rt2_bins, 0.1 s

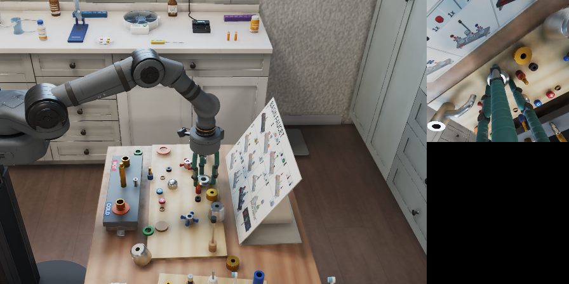R 633 30 29, 0 0 -100, 14 -99 0, 54. Base. Camera 532 -1168 1093, 9 79 -60, 100 -8 4

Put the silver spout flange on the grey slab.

0 125 128 140 128 128 128 163 128 128 128
